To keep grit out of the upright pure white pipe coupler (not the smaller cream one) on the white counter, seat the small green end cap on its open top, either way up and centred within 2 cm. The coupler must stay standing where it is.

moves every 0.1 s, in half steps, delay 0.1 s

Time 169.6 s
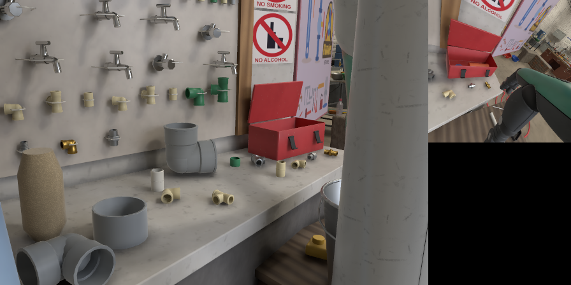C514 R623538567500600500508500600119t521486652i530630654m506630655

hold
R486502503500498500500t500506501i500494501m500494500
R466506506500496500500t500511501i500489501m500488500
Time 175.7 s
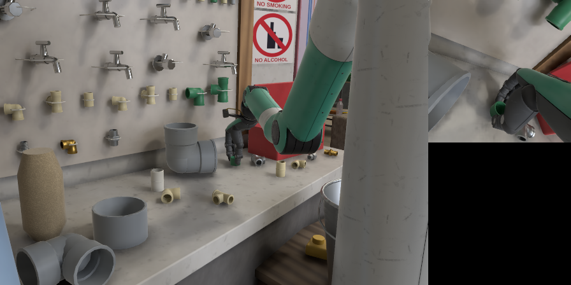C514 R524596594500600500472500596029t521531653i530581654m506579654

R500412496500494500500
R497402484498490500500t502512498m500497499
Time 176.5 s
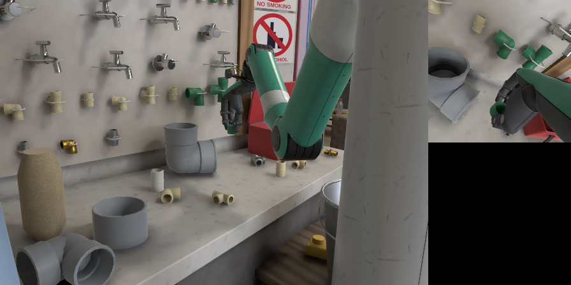C514 R519565573500600501457499590028t521531653i530581655m506578654

R479494397498486498500
R475498397496486500500
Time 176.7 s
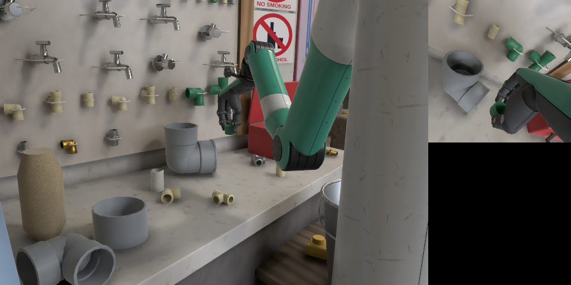C514 R516564562500600502452499588028t521531653i530581655m506578654

R471498400496486500500
R459498405498486500500
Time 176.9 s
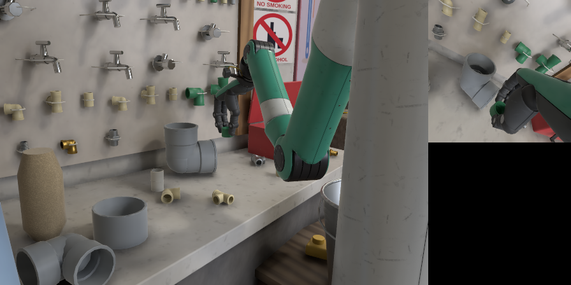C514 R513563551500600501448499585028t521531653i530581655m506578654

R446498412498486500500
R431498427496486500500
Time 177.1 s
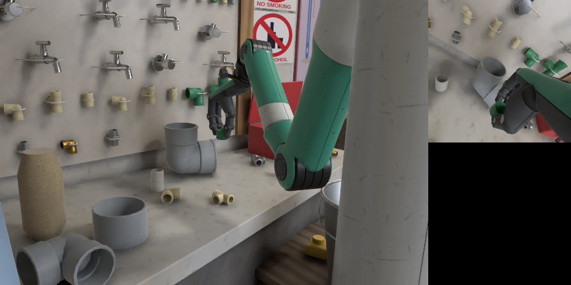C514 R507563541500600501444499583028t521531653i530581655m506578654

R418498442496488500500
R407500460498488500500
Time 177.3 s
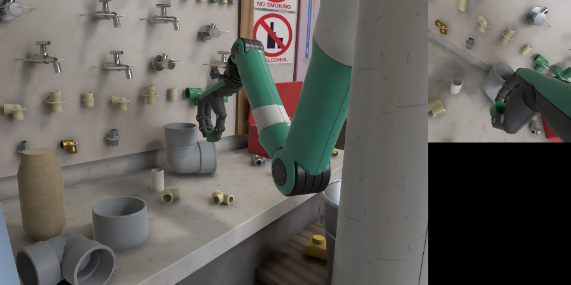C514 R501563536500600501441499581028t521531653i530581655m506578654

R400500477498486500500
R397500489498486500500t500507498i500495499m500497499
